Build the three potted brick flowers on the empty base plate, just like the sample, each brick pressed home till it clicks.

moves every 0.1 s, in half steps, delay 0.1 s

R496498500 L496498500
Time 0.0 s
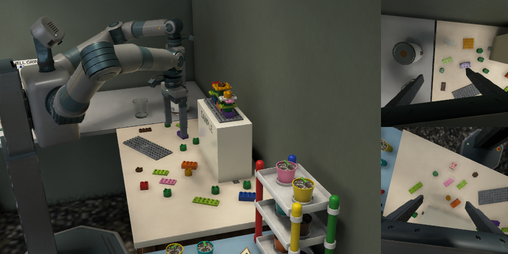C524 R480675622500600500457500590128e430587556 L478672762500600500543500410128e404618801

R496496500 L496496500
R496488500e504490504 L496488500e504494498
R498478502e506478504 L498478502e504482498
R498464502e506464504 L498466502e504468498
R498452502e506454504 L498454502e504456498
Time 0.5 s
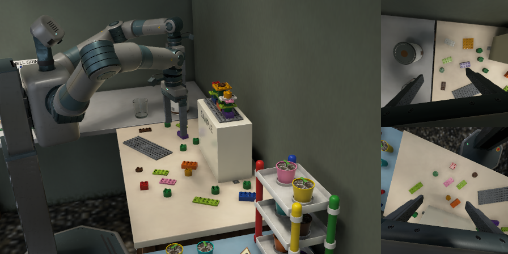C524 R480673622500600500457500590128e430586555 L478670762500600500543500410128e404617801

R496442500e504446504 L496442500e502448498
R496430500e502440504 L496430500e502440496
R496426500e500436504 L496426500e502438496
R498430500e502436506 L496432500e504440496
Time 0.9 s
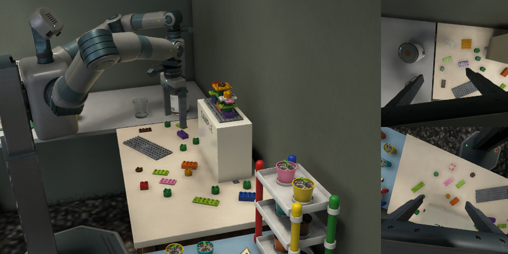C524 R480665622500600500457500590128e430578555 L478662762500600500543500410128e404609801

R498436502e504438506 L498438502e504442496
R498440502e504440504 L498440502e504444498
R498438502e506442504 L498440502e504444498
R496438500e504440504 L496438500e504442498
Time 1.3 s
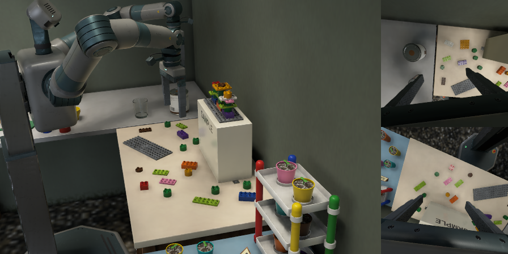C524 R480655622500600500457500590128e430569556 L478652762500600500543500410128e404599801

R496440500e506440504 L496440500e502444498
R496438500e504440504 L496438500e502442498
R498438502e504440504 L496438502e504444498
R498440502e506442504 L496440502e504444498
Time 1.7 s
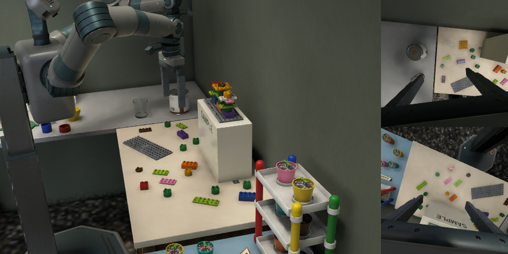C524 R479645622500600500457500590128e430559555 L478642761500600500543500410128e404590801

R498438502e506440504 L496440502e504444498
R496438500e506440504 L496440500e504442498
R496438500e504438504 L498440500e504442498
R496440500e504440504 L496440500e504442498
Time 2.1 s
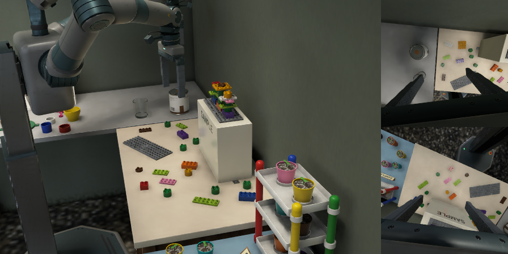C524 R480636622500600500457500590128e430550556 L478633762500600500543500410128e404581801

R496438500e504440504 L496438500e504444496
R496440502e506442504 L496440502e504444498
R496438502e506440504 L498438502e504444498
R496438502e506438506 L498440502e504442498
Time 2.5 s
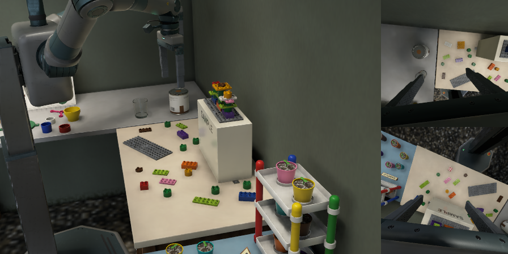C524 R480627622500600500457500590128e430541555 L478624761500600500543500410128e404571801

R498436500e506438506 L496438500e504442496
R496440500e506440506 L496440500e504444498
R496446500e508442504 L496446500e504448498
R496456502e510450504 L496456502e504456500
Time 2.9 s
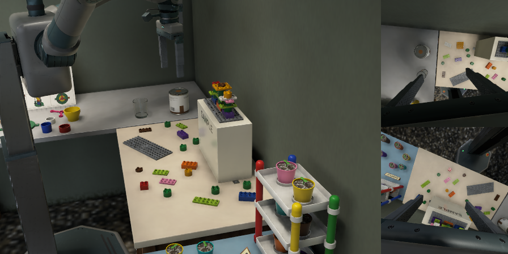C524 R480617622500600500457500590128e430531555 L478614761500600500543500410128e404562801

R496470502e510464504 L496470502e504468500
hold
hold
hold
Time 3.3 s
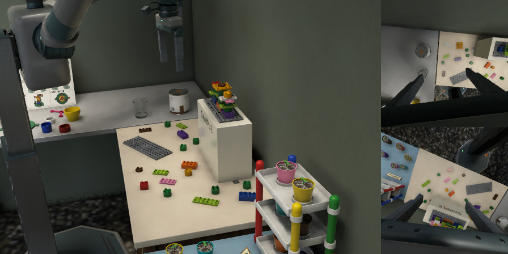C524 R480613622500600500457500590128e430525555 L478610762500600500543500410128e404556802

hold
B501500498
R496496500 B506499487
B515498470
B524496454
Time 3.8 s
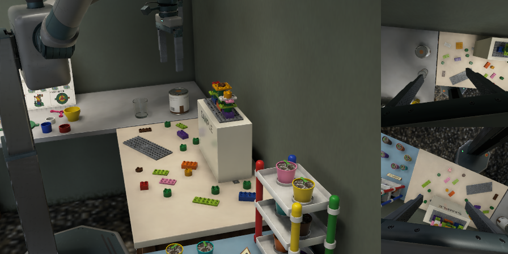C524 R479613621500600500458500591128e430525554 L479610760500600500542500409128e406555801

B528495447
B525495451
B517497466
hold
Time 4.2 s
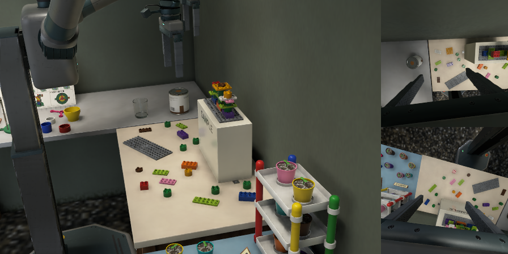C524 R483613604499600500471500596128e423525546 L502611742499600500529500404128e433556793

hold
hold
hold
L508504499
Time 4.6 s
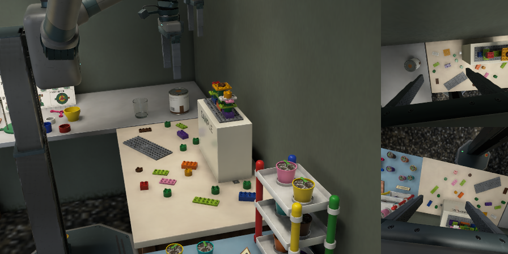C524 R480612601500600500473500596128e420525544 L503609739500600500527500404128e437555792

hold
hold
hold
hold
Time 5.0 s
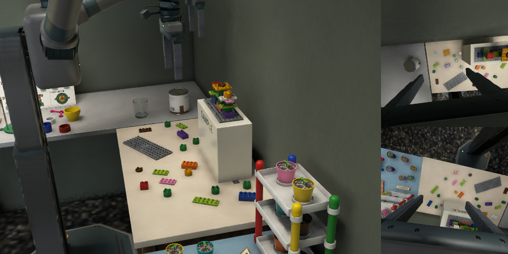C524 R482613601499600500473500596128e421525544 L505610738499600500527500404128e438556791

hold
hold
hold
hold
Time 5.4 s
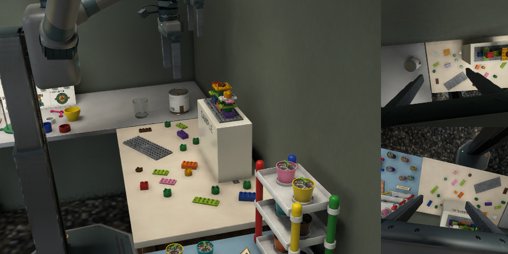C524 R481613601500600500473500596128e421525544 L503610739500600500527500404128e437555791

hold
hold
R492496499
R489498496
